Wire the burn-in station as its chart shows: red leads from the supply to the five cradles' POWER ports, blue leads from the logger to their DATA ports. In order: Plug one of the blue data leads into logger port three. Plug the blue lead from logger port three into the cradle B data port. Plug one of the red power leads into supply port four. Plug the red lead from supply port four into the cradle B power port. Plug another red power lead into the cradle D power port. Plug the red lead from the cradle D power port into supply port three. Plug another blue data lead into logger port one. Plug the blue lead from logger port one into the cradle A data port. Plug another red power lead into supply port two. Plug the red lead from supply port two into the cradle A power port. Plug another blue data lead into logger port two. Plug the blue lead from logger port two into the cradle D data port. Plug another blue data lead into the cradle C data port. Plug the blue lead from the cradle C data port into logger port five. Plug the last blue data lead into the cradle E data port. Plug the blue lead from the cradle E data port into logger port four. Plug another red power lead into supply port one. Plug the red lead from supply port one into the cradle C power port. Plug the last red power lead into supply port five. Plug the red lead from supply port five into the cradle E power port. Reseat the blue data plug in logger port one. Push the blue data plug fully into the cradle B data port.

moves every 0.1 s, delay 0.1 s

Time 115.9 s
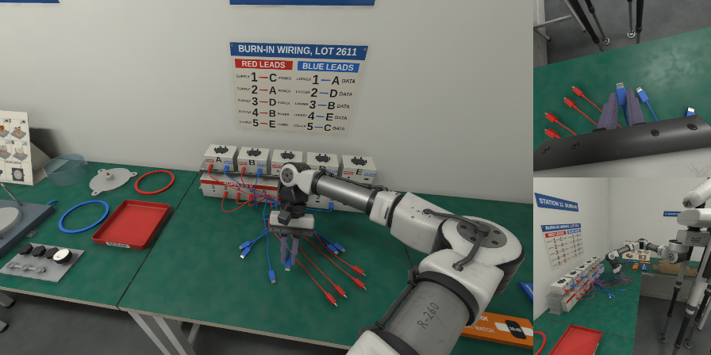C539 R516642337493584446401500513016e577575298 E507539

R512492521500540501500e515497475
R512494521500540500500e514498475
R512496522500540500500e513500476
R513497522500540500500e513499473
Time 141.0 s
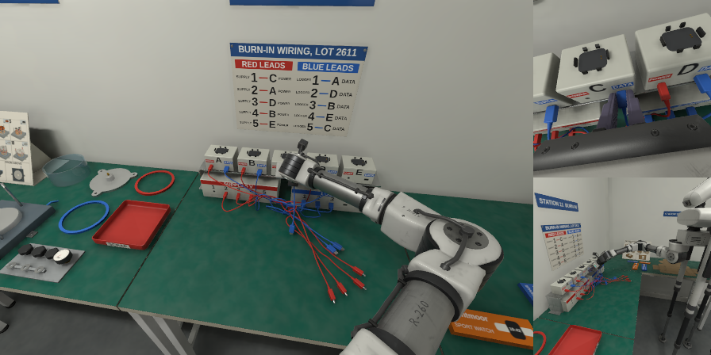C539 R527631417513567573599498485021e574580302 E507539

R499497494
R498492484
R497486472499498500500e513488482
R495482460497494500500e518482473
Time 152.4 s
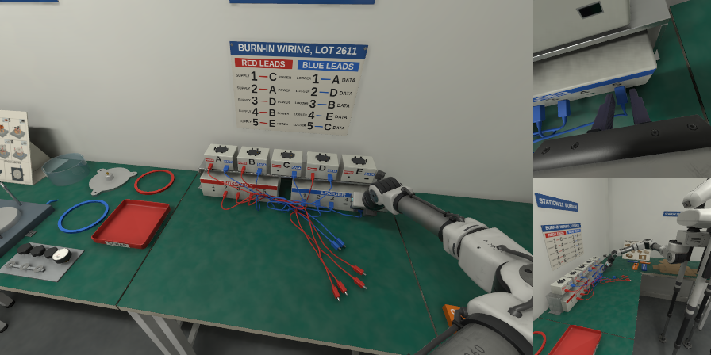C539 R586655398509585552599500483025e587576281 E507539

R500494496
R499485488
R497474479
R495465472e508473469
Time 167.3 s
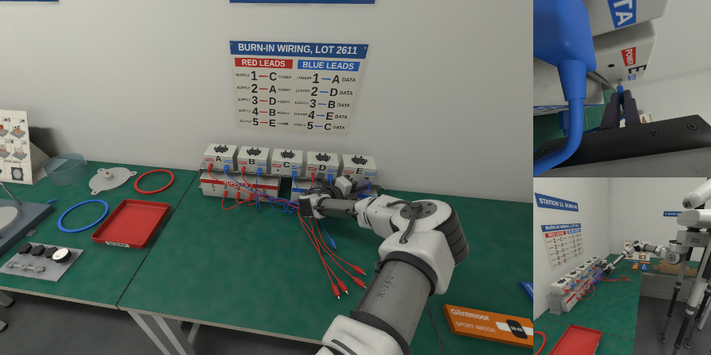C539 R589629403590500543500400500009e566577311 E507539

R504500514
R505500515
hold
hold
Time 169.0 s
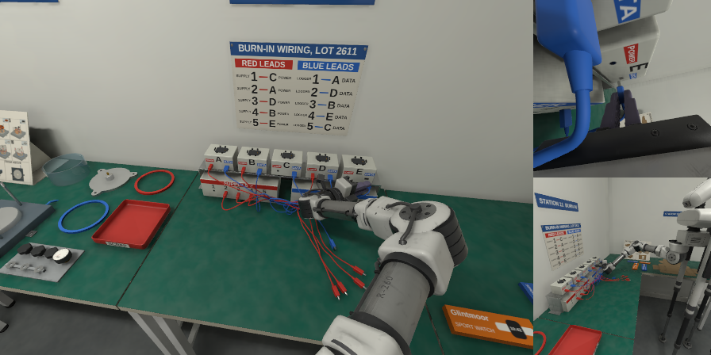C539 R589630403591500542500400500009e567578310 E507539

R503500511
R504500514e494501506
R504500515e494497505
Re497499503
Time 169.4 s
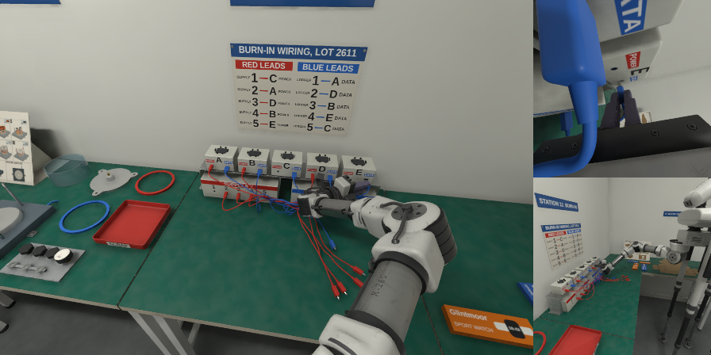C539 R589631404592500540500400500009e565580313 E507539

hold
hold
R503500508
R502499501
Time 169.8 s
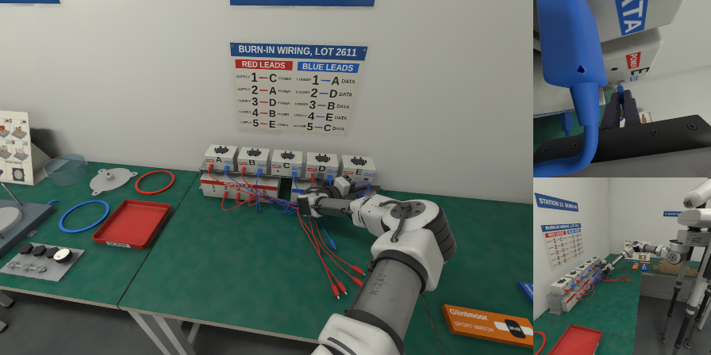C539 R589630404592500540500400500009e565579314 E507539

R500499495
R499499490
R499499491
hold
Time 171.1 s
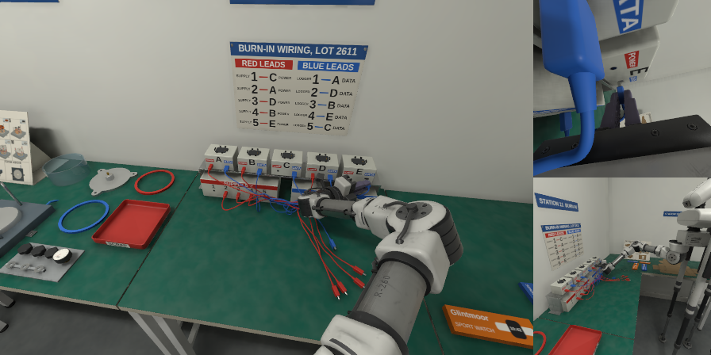C539 R589630404591500542499400500009e566579312 E507539

R504500515
hold
hold
R503500508
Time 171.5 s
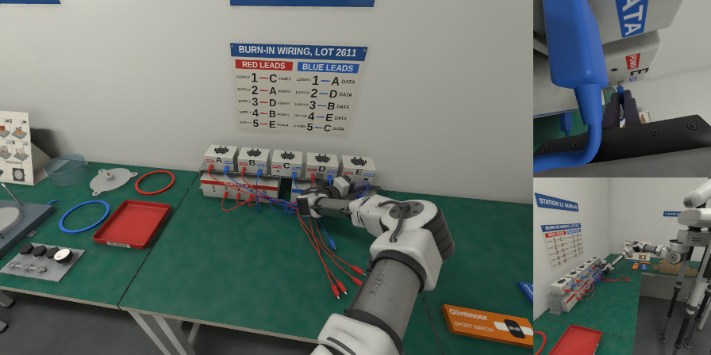C539 R589630405592499540499400500009e564580314 E507539

R502500501
R501500495
R499500490
R499498491
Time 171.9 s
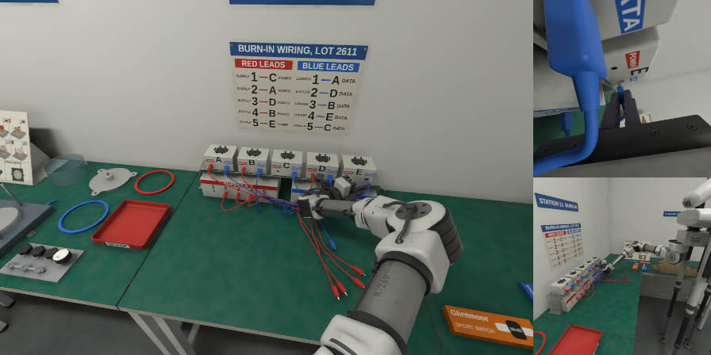C539 R588631403591500543500400500009e566578311 E507539

R499499496
hold
hold
R503500504
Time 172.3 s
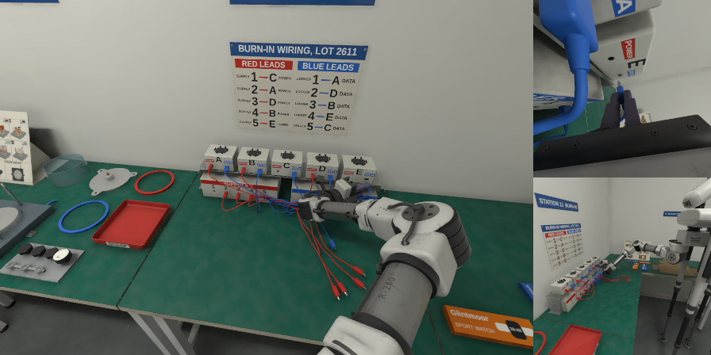C539 R588630401590500543500400500009e567577310 E507539

R505500508
R504500510500500501500
R503500511e495501505
R503500511e493501507
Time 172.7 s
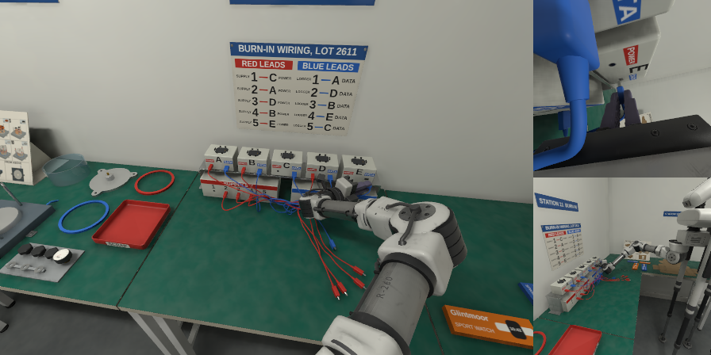C539 R589630403591500542500400500009e566578311 E507539

R504500514
R505500515
hold
hold
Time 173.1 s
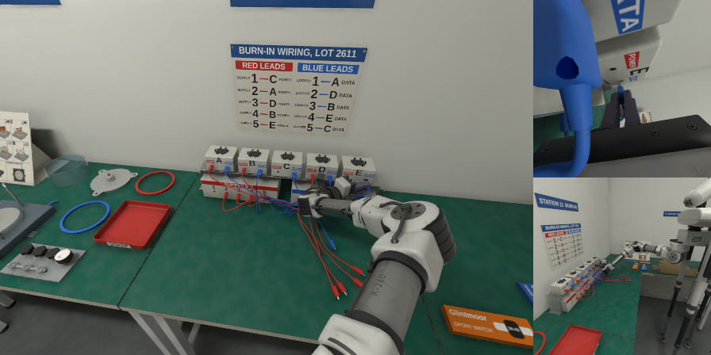C539 R590631405592500540500400500009e565580313 E507539

R503500508
R502500501
R501500495
R499499490
R500498491
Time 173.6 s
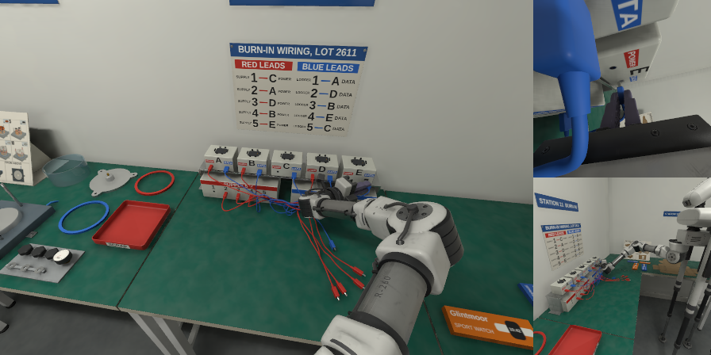C539 R589631403591501542501400500009e566578311 E507539

hold
R500501500
hold
hold
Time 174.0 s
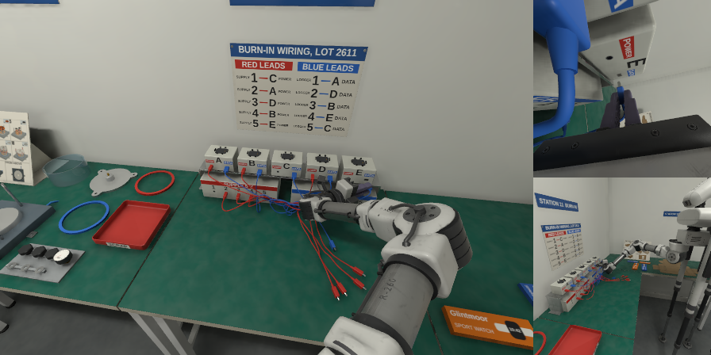C539 R589631401591501542501400500009e568578309 E507539

hold
R500499504500500499500
R500497508
R501498511
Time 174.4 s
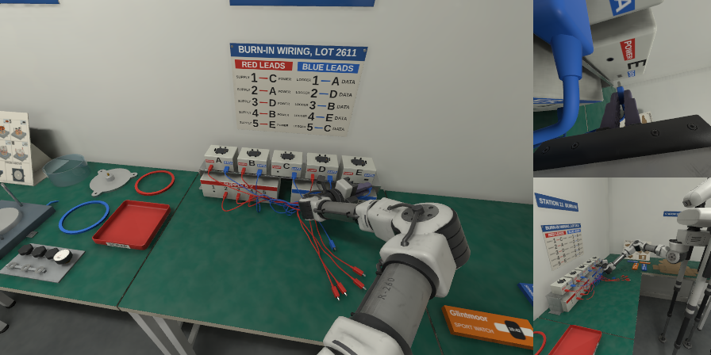C539 R589631401591500542500400500009e567578310 E507539

R502499511
R503500511
R504501512e494500505
R504501510
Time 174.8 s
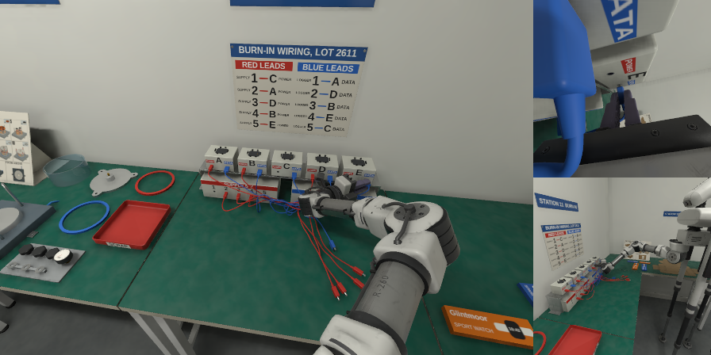C539 R589630406591499542499400500009e565579312 E507539

hold
hold
R502500502
R501500498
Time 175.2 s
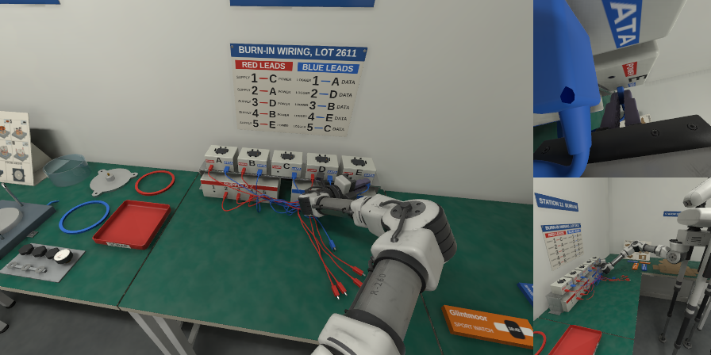C539 R590630406590499543499400500009e564579313 E507539

R501500497
hold
hold
R500500498500501500517
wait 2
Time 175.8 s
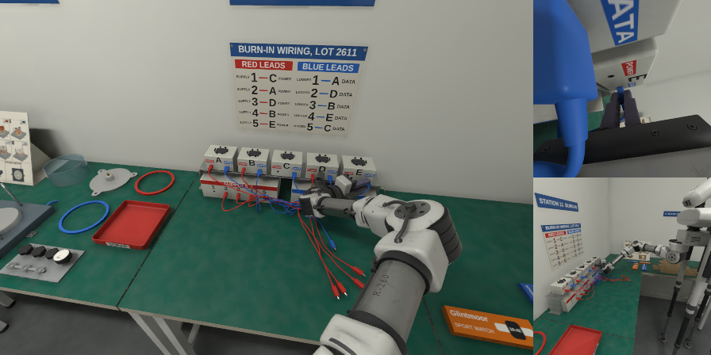C539 R589630406590499544499400500009e565578312 E507539

hold
hold
hold
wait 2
R498500500
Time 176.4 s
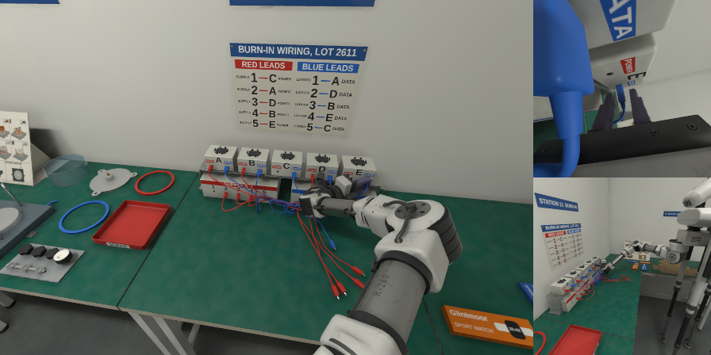C539 R589630405590499543499400500026e565578312 E507539

R489500496
R480499490500501502500
R479495485501502512500
R485489481503503522500e518481480
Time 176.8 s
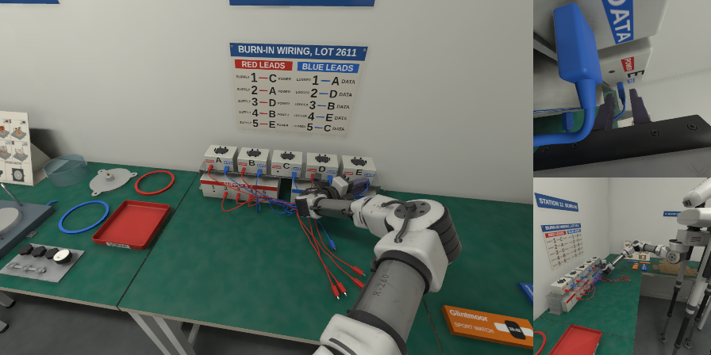C539 R585630403590500543500400500026e565578312 E507539

R494484480504503528500e524479472
R499484480504503531500e529482463
R501486481502498533500e532486455
R499489481500491533500e534489445
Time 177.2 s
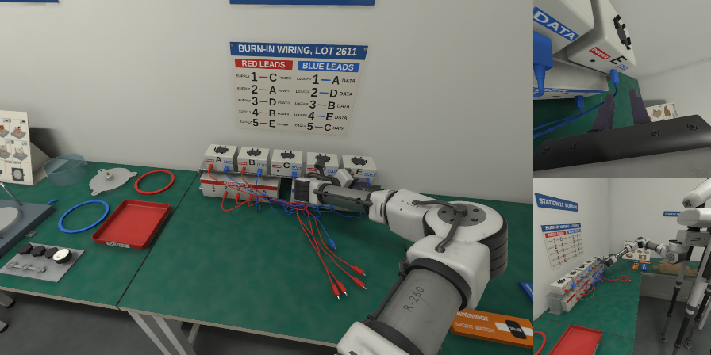C539 R581625396588527540531405495026e575570301 E507539

R496493482498482529500e532492439
R493497484496475524500e528495436
R492502486494470519500e521497441
R491504488493467516500e515499449
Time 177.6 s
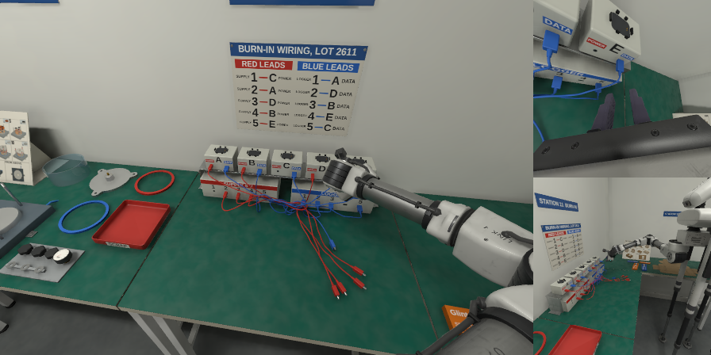C539 R580621388560561552569428506026e587566277 E507539

R490506489493465512500e509499461
R489507490493464510500e506502471
R490508490492464507500e504509483
R491508491492464505500
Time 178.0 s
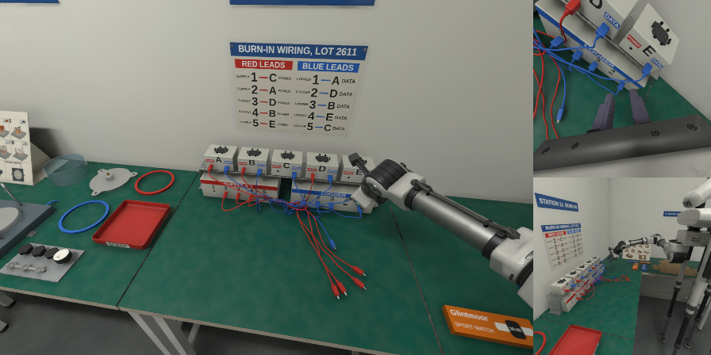C539 R575624383512577562567448552026e592566260 E507539

R489509491492463504500
R488509491492462503500
R488509491492462501500
R488510491492462499500
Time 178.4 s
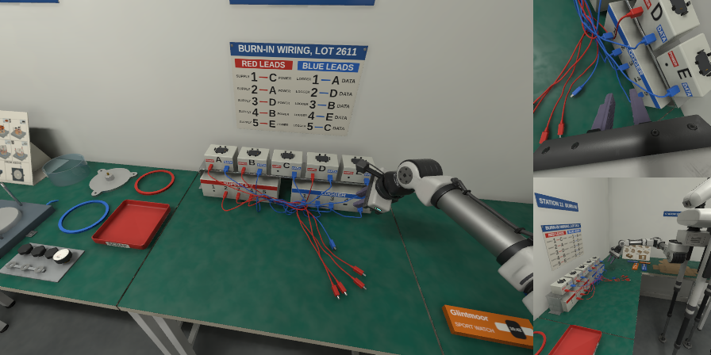C539 R571627379477584549533460585026e593576260 E507539

R489510490492463498500e493506531
R489510490492463497500e491499534
R490510490493463496500e490498535
R490511491493462495500e486498535
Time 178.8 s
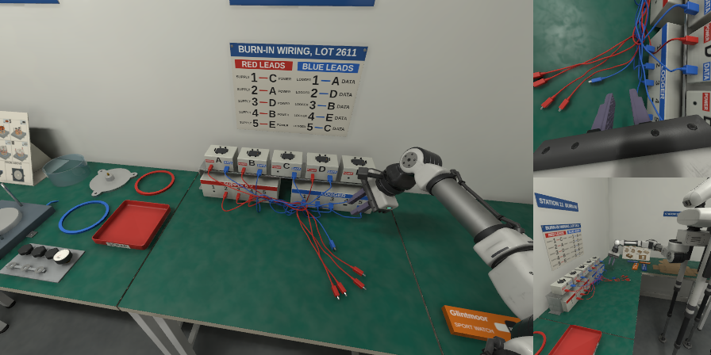C539 R566631375459589520483471594026e590580272 E507539

R490510491494463494500e486496534
R490511491495463493500e486495529
R491513490496463492500e487497525
R490514491497462492500e487497524
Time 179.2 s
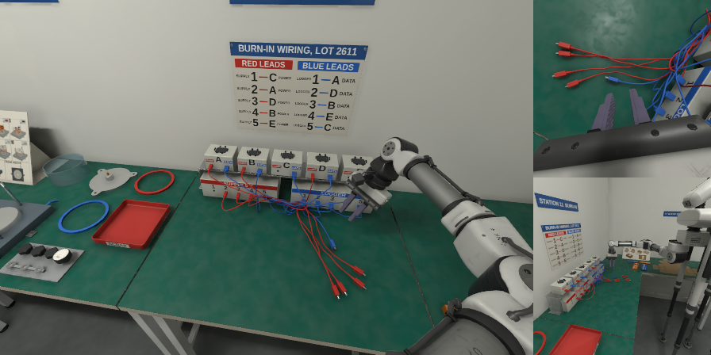C539 R562635371463593490434482573026e584579286 E507539

R490517491498463491500e489496519
R491520491499463491500e491498515
R492528492500466492500e494504509
R492534494501471494500e496509507
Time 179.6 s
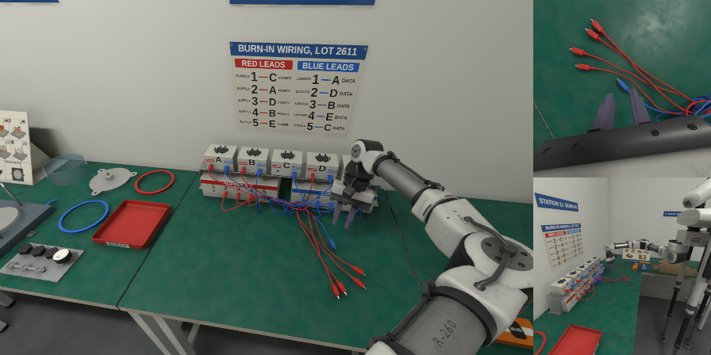C539 R558642367486595472404494528026e580578294 E507539

R495532496501482496500e497510505
R498525498
R500513500
R500504500500500500500
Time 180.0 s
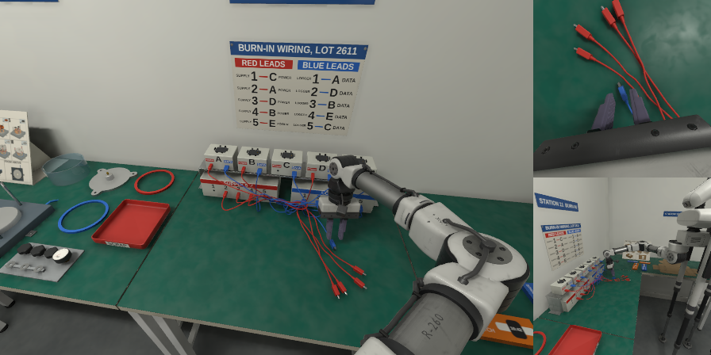C539 R556654365500596471400500500026e579581296 E507539

hold
hold
R500500500500500500474
hold
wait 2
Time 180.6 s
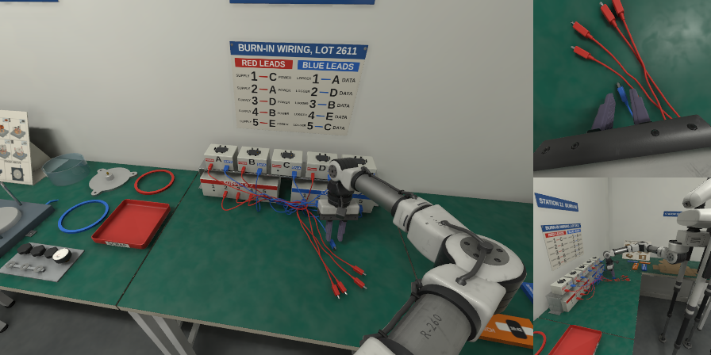C539 R556655365500596471400500500026e578582297 E507539

hold
hold
hold
hold
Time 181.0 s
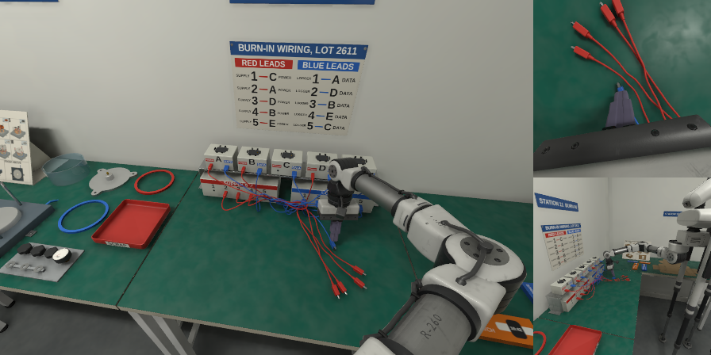C539 R556655365500596471400500500000e578582296 E507539

R500501500
R499506497
R498510495
R500509497
R504504500
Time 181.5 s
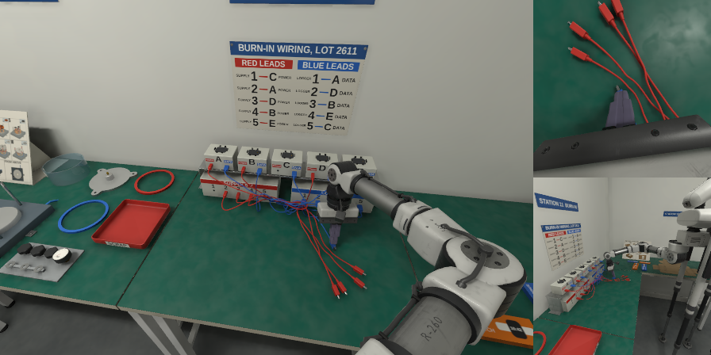C539 R555658364500596471400500500000e579583296 E507539

R508502501
R510502502
R510504502
R509507502
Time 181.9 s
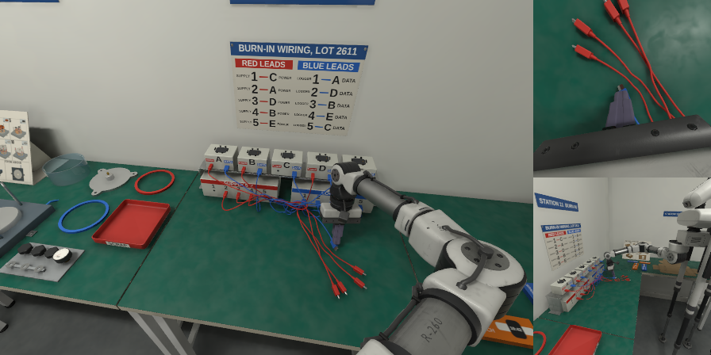C539 R558658364500596471400500500000e579584296 E507539

R507507501
R504506501
R501504500
hold
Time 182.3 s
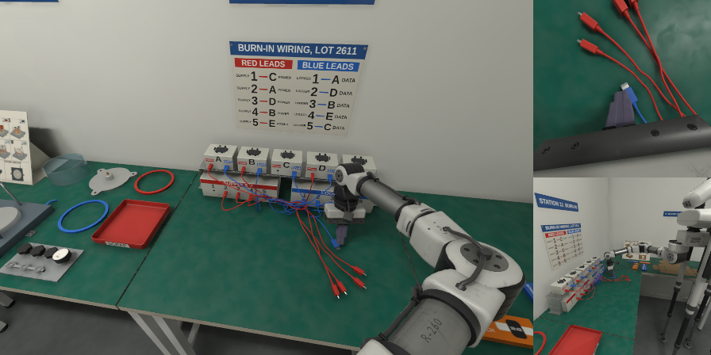C539 R561659365500596471400500500000e579584295 E507539

hold
hold
hold
R500500500500499499500
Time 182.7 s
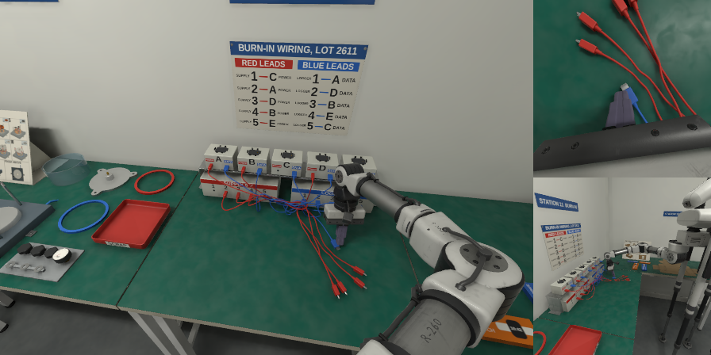C539 R561660365500596471400500500000e579585295 E507539

R499500500500498499500
R498500500500498499500
R499500500500498498500
R499500501500498498500
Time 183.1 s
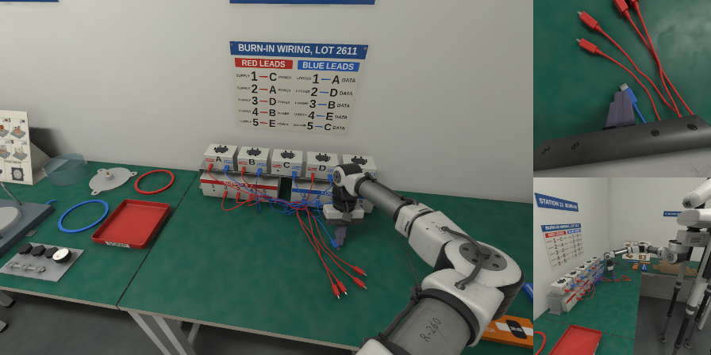C539 R560660364502596471400501498000e579584296 E507539

R499500501500497498500
R499500500e499495502
R498500500501498498500
R498500500501498498500
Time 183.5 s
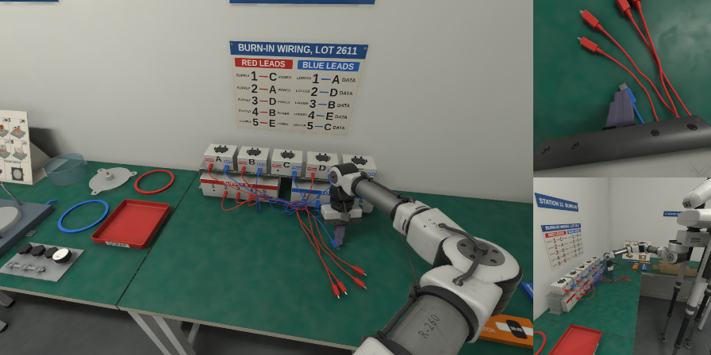C539 R560660365505595471400504494000e578583297 E507539

R499500500500497498500
R499500500
R499500500500498499500
R499501500500498498500
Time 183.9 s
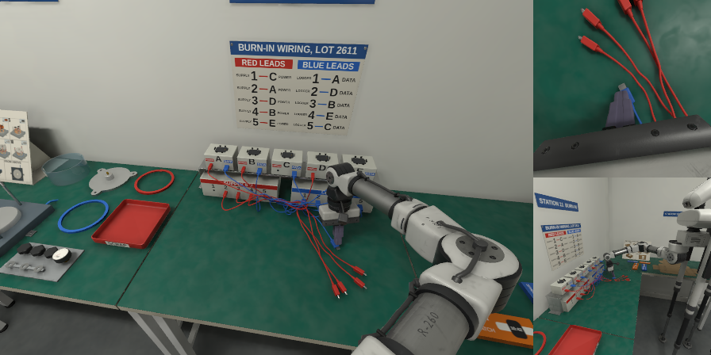C539 R559660365509595472401507491000e578582297 E507539

R498501500500498498500
R498500500500498498500
R499500500500497498500
R499500500
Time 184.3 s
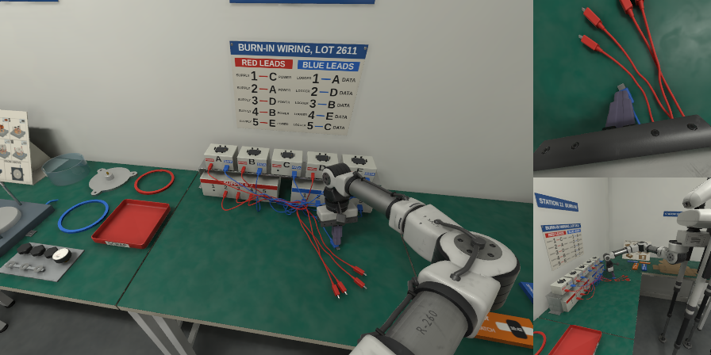C539 R559660365512595472401509488000e578581298 E507539

R499500500501498499500
R498500500501498498500
R499500500500497498500
R499500500500497498500
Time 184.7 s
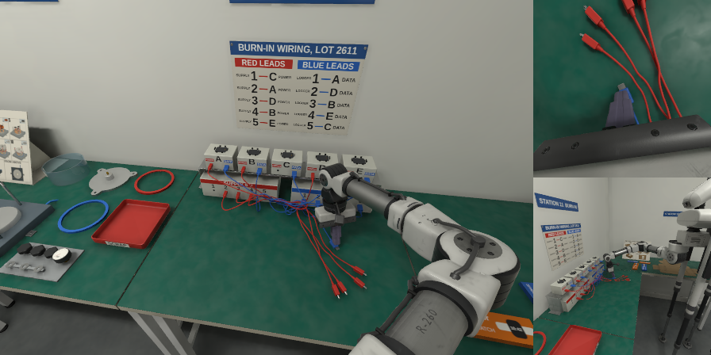C539 R558660365515595473402512485000e577581298 E507539

R499501501
R498501500500498499500
R498501500500498499500
R498501500500498498500
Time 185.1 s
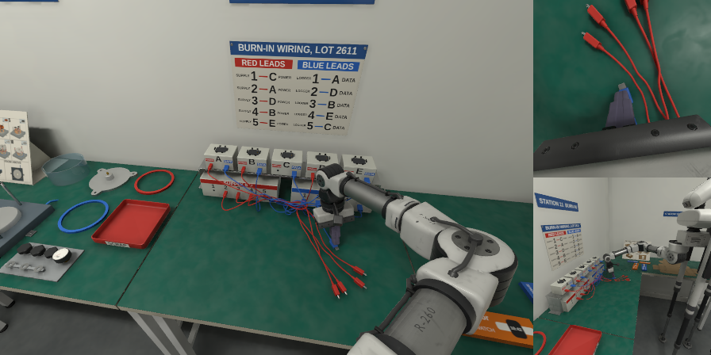C539 R558660365519595474403514481000e577580299 E507539

R498501501501498498500
R498501501501497499500
R498501500500497499500
R498501500500498498500
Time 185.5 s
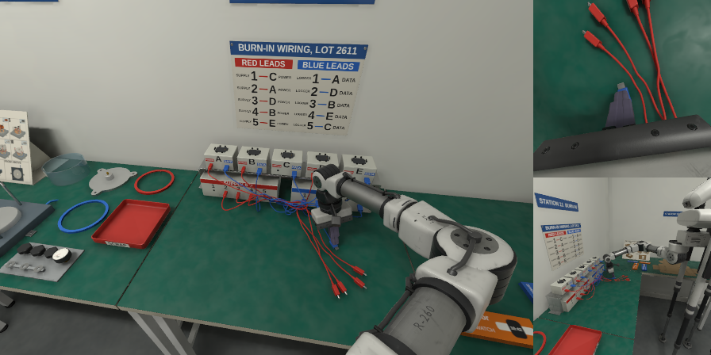C539 R557660365522594475404517478000e577580299 E507539

R498501500501498498500
R498501500501498499500
R499501500500498499500
R499501500500498499500
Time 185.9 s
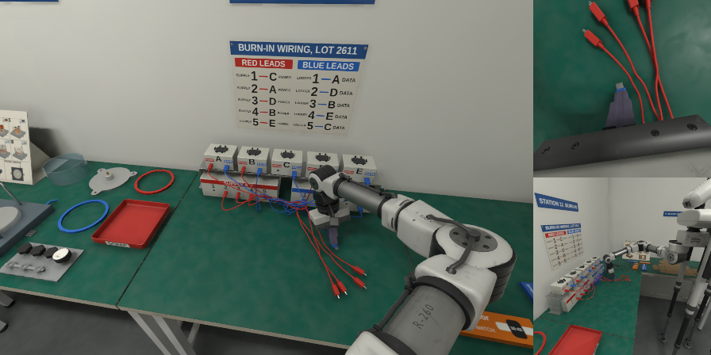C539 R557660365525594477405519475000e576579299 E507539

R499501501501498499500
hold
R500501500500499499500
hold
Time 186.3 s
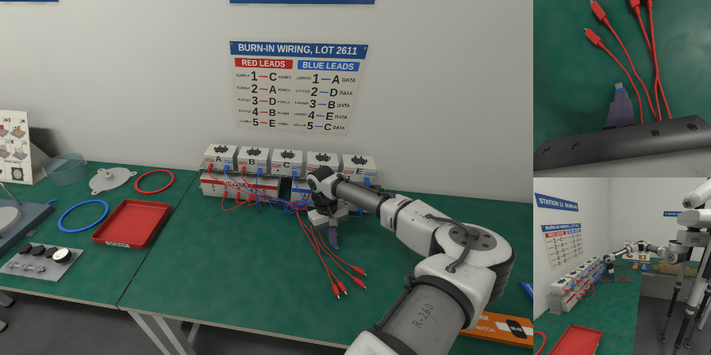C539 R556660365527594478406520473000e576579300 E507539

R500501500500500500500
hold
R498501500
R496502500
R495502500
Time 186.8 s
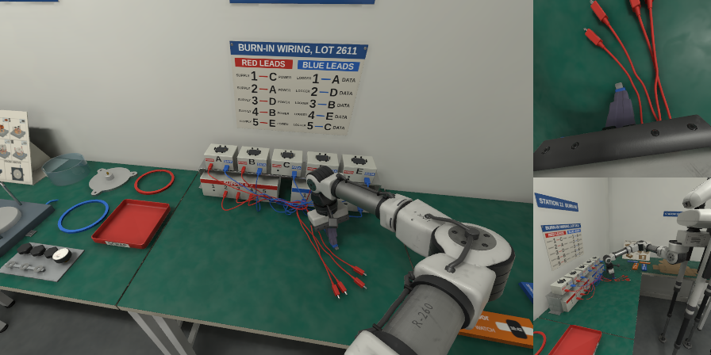C539 R556660365527594478406521473000e576579300 E507539

hold
hold
hold
R500501500500500500518
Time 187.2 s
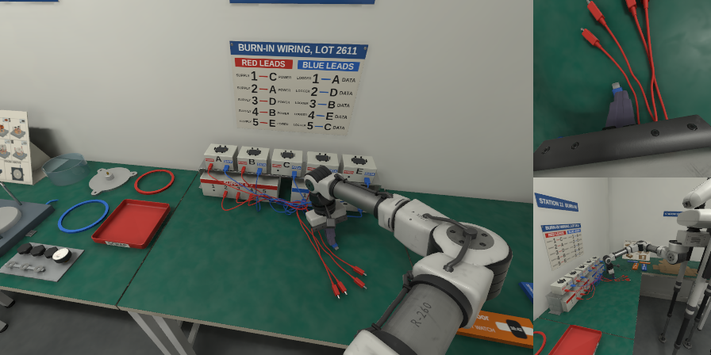C539 R555660365527594478406521473000e576579300 E507539

hold
hold
hold
hold
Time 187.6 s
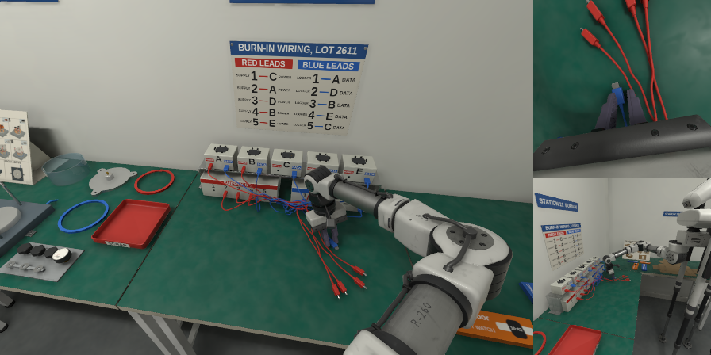C539 R555660365527594478406521473018e576579300 E507539

hold
hold
hold
R502501501501499498500
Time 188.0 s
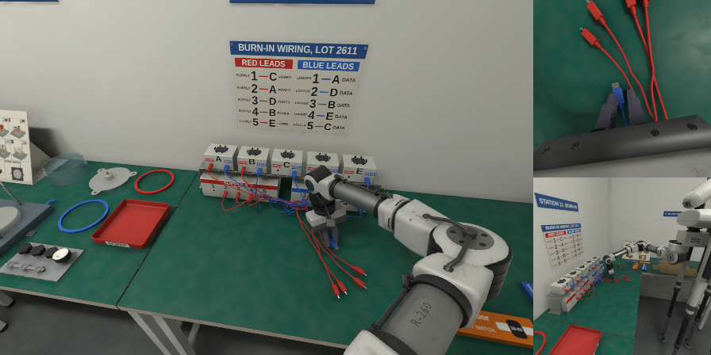C539 R555660365527594478406521473018e576579300 E507539

R504501501501498497500
R504501501501499497500
R504501502501500497500e499495501
R504501502
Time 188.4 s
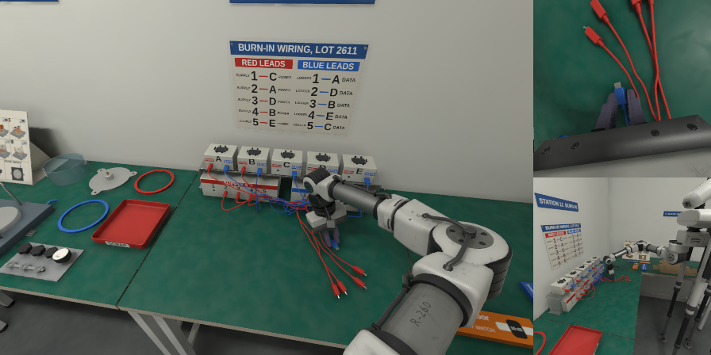C539 R556661365531593479407525472018e576579300 E507539

R504501501
R502503500499500502500
R501503500499500504500
R500505500498500505500
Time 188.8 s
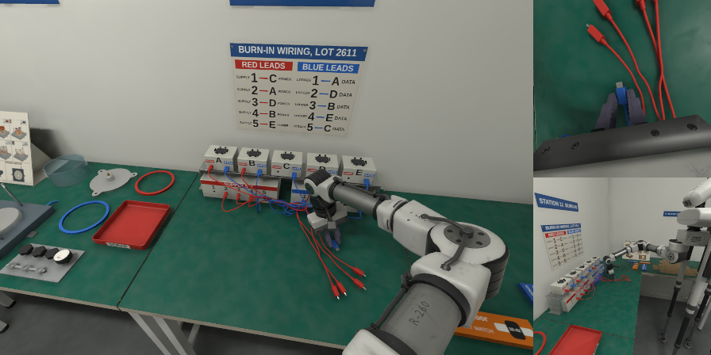C539 R557662366532593479407525472018e576579301 E507539

R501504500498500504500
hold
R500502500500500501500
hold
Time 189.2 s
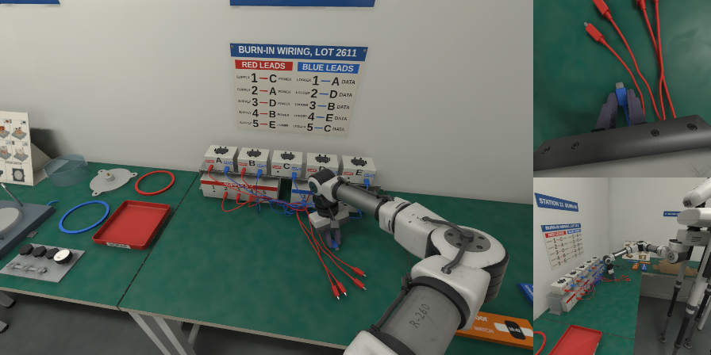C539 R558663366526594477406519471018e576581300 E507539

hold
R500501500500500500482
R500499500
R500488499500503501500
R500474499500507502500
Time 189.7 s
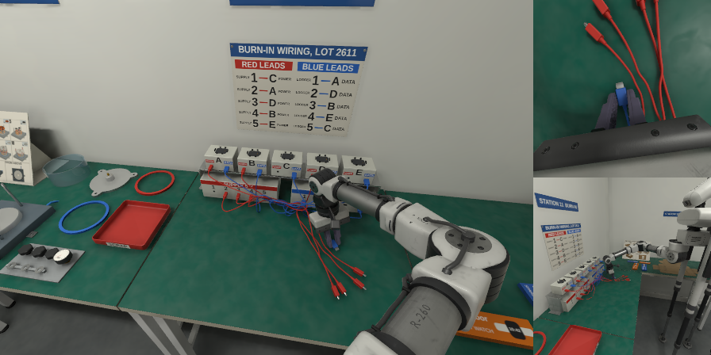C539 R557663366526594477406519471018e576581300 E507539

R501460498499514504500e503482495
R501453498499521505500e503480494
R502459499499529505500e503486494
R503470500499535505500e503495495
